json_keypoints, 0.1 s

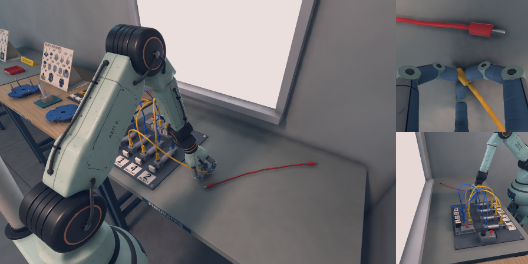R 458 -45 8, 21 -34 -92, -50 77 -40, 13, tips 0 -15 131, 12 6 132, -13 6 132. Base. Camera -60 -370 693, 65 46 -60, 57 -82 -1
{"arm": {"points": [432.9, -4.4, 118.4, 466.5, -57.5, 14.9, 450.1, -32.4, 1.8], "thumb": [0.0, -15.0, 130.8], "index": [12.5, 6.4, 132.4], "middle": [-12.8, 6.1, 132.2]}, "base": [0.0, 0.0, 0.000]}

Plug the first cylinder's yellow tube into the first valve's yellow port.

{"arm": {"points": [433.5, -5.2, 128.3, 463.9, -53.5, 22.2, 453.9, -38.0, 14.2], "thumb": [0.0, -13.7, 130.5], "index": [6.5, 4.5, 128.6], "middle": [-6.9, 4.3, 128.4]}, "base": [-0.1, -0.1, 0.000]}
